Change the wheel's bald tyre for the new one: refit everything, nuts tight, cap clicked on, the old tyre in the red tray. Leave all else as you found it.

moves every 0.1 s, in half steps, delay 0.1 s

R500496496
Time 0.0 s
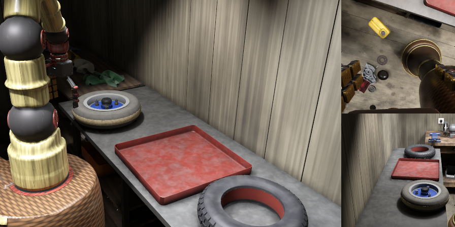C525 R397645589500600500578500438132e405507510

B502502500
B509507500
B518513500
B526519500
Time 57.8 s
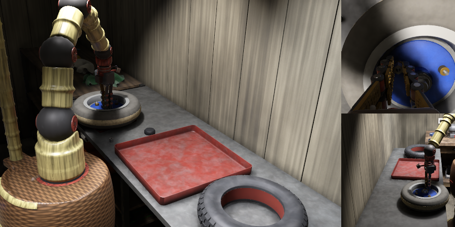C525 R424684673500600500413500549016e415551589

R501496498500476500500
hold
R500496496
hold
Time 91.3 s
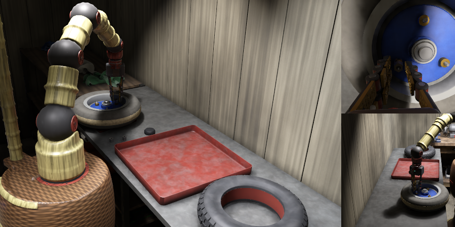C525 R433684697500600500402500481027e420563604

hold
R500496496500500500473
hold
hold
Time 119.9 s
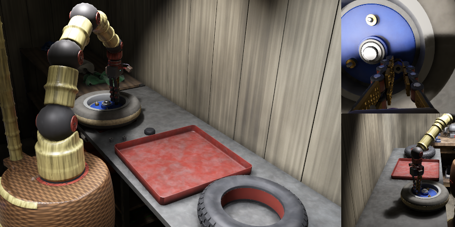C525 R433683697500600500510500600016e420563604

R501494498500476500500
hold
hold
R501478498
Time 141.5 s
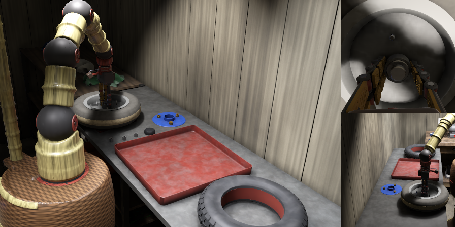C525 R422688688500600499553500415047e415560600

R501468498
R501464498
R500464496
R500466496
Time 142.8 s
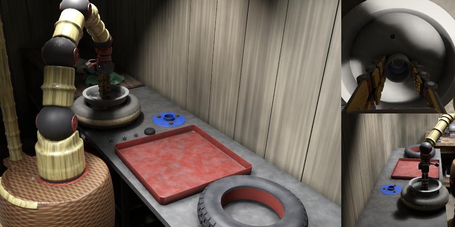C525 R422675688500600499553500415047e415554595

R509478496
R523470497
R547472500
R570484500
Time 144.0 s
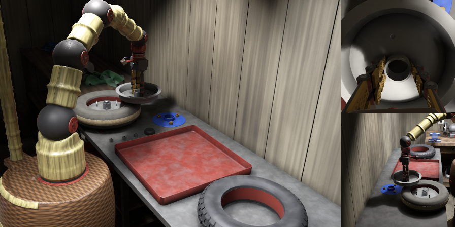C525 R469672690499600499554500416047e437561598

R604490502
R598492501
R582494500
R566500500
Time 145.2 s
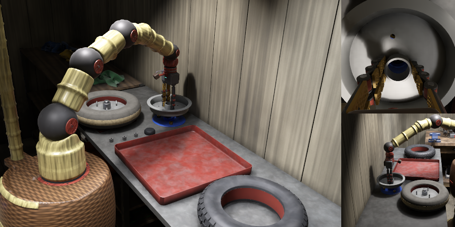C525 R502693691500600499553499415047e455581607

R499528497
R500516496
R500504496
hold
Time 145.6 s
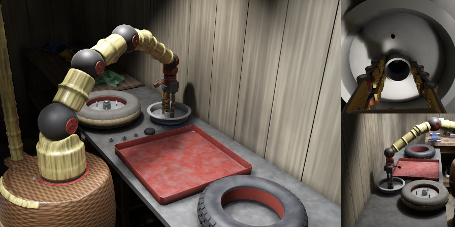C525 R502700691500600499553500415047e456583608

hold
R501494498
hold
hold
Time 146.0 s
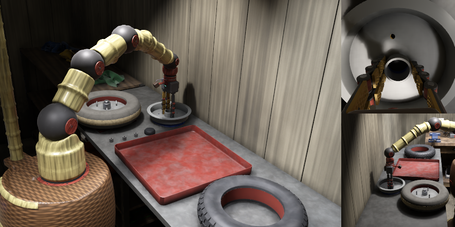C525 R502700691500600499553500415047e456584608

hold
R500492496
hold
hold
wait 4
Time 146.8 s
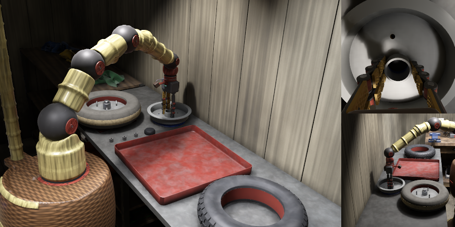C525 R502700691500600499553500415047e456583608

hold
hold
R499496497500500500515
hold
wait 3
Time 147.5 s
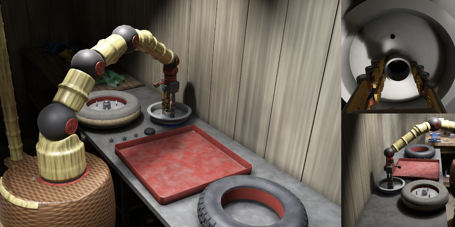C525 R502700692500600499553500415053e456584608

hold
hold
hold
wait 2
R499484495
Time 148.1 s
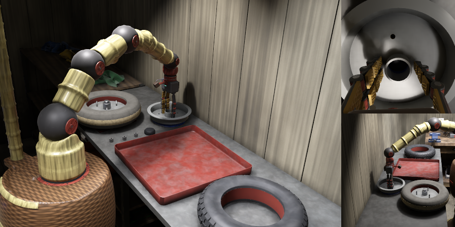C525 R502700691500600499553499415062e456584608

R499468495503500499538
R498440496503502499500
R498422496500504500500
R494416494500506500500
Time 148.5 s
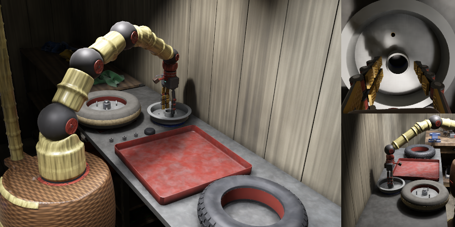C525 R502689691500600500552500415062e454578605

R487430490501508503500
R476444485501510503500
R465456481502510501500
R450470474502510501500
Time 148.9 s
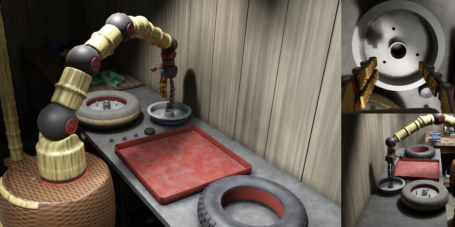C525 R497677689500600501546502411089e450569600

R438482467502512501500
R425490462502516501500
R414494457502520501500
R409496454503520502500
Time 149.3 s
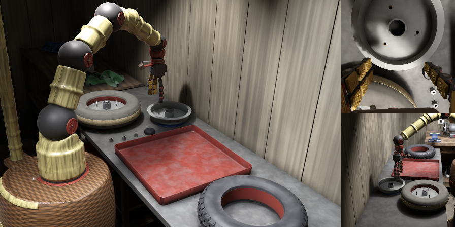C525 R481675682500600503535503406100e441558593

R407498453502520504500
R407498453502522504500
R407498453503522502500
R406496455503522502500
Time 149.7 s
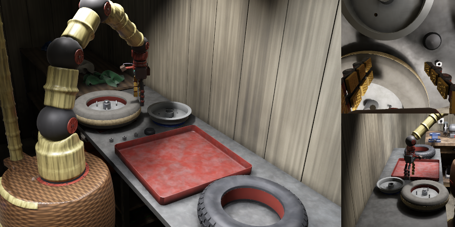C525 R461675672500600506520506402100e430549583

R406496455502520501500
R409496454502520501500
R409496454503520502500
R409496454502518504500
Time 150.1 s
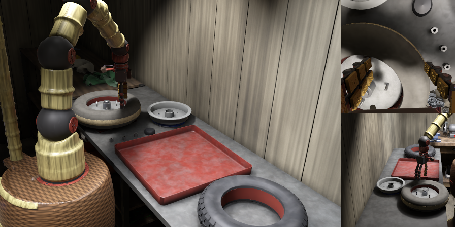C525 R440675663501600509504509400100e420543574

R409498454501516503500
R417498459502512501500
R430500465502510501500
R455506475
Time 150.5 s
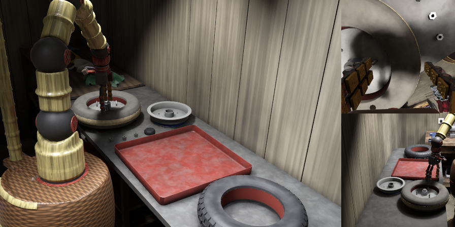C525 R422675654502599511494511401100e413539566

R478512487
R493510496
R498502496499500502500
hold
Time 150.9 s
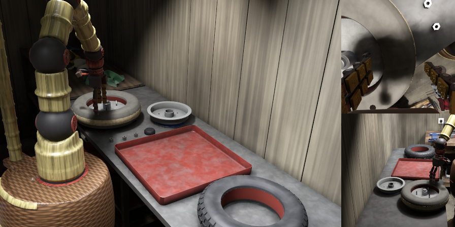C525 R419678653501599510493510401100e412539566

hold
hold
hold
R502508501
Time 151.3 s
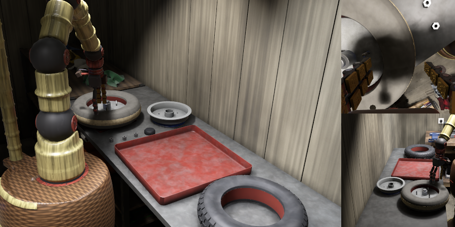C525 R419677653501599510493510401100e412539566

R502518504
R501534503
R500542500
R499540497
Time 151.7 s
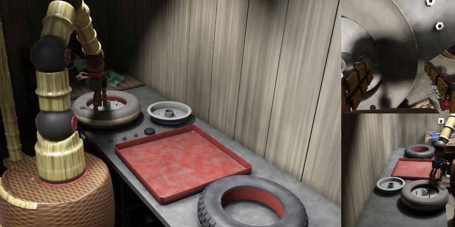C525 R419685654501600510493510401100e413542571

R501528498
R500522496
R500518496
R499508497
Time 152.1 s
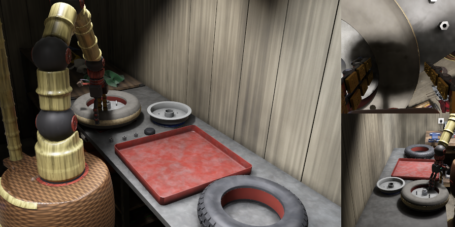C525 R419691654501600510493510401100e413545575

R501500498
hold
R500496496500500500460
R499496497500500500460
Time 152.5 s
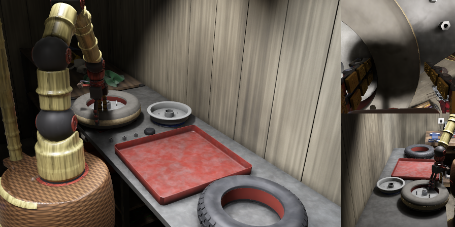C525 R419691654501600510493510401100e413545575

R501496498500500500460
R501496498
R499496497502500501460
R501496498502500501460
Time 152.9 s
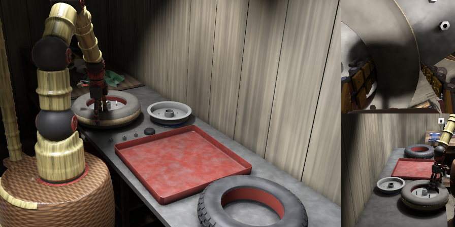C525 R419691653501600509493509401083e413545575

R501498503503500499460
R501498505503500499490
R501498505503500499490
R501498505503500499490
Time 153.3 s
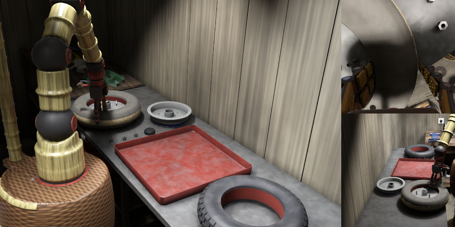C525 R419691653501600509493509401081e413545575

hold
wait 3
R500494504507500500500
R500492504512500500500
R500488504514500499500
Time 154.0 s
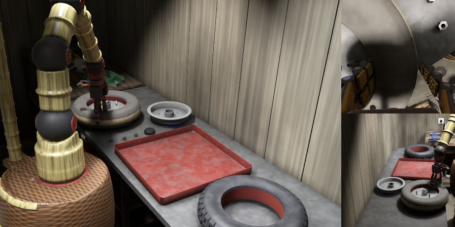C525 R419691653501600509493509401081e413545575

R501484505517500499500
R501474505
R500462504517498503500
R501452503
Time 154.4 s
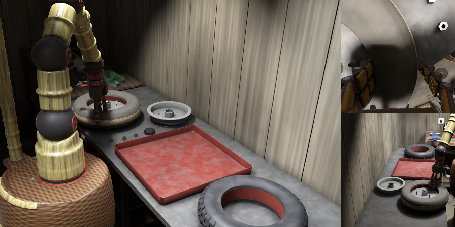C525 R419690654501600509493509401081e413544573

R502448501
R500450500
R498442499
R499446502
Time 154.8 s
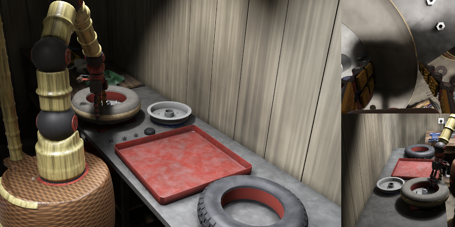C525 R419682653501599510493510401081e412541568

R501450503
R501448498
R502440497514504499500
R505438496517506499500
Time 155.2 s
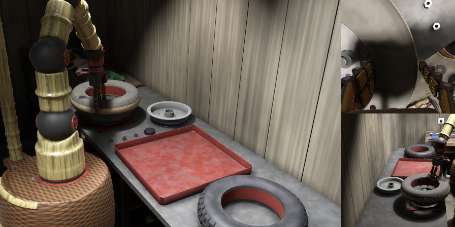C525 R419673653501600510493510401081e412537563

R510444487517506499500
R519456476514504499500
R527468467514506499500
R538480457514510497500
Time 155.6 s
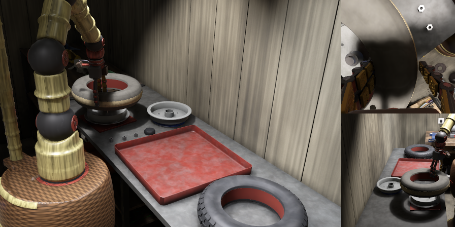C525 R422665650501599511488511401081e412534555

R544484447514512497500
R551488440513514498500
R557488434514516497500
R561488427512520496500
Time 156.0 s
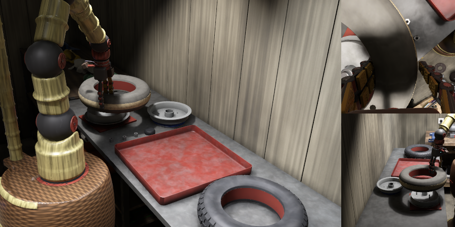C525 R432664639502599510478511403081e414532546

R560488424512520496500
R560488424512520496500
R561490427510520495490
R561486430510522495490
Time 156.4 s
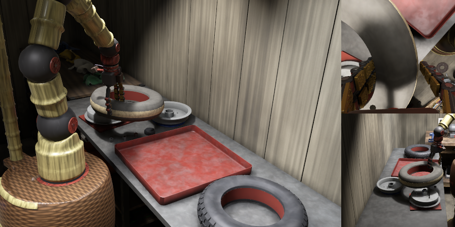C525 R445664622503599510463510408084e413531536

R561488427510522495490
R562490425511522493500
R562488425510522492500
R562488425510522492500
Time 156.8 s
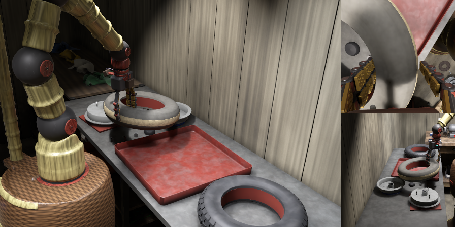C525 R458664607505600508447509416084e412530529

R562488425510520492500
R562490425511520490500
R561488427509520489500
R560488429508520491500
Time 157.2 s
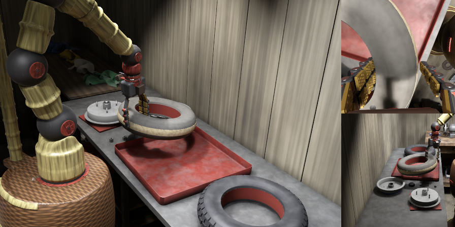C525 R471664591505600507433509426084e410530526

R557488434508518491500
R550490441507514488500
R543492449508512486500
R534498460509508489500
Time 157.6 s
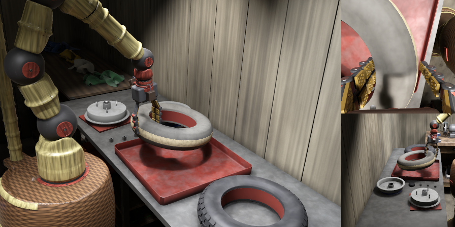C525 R482664577506600505423507436084e411530526

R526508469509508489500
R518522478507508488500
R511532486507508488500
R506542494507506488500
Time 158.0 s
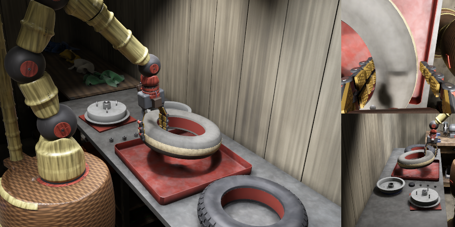C525 R487670571506600504419507442084e416531529

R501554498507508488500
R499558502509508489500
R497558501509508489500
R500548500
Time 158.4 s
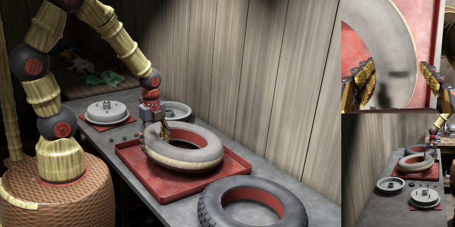C525 R488684571506600503415507447084e425535534

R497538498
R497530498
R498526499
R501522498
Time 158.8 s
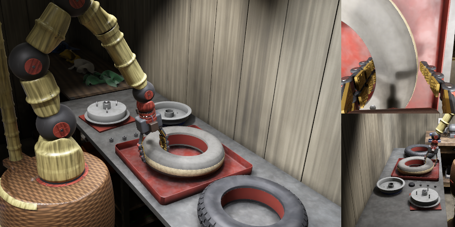C525 R487692571515599508416517448084e428537536

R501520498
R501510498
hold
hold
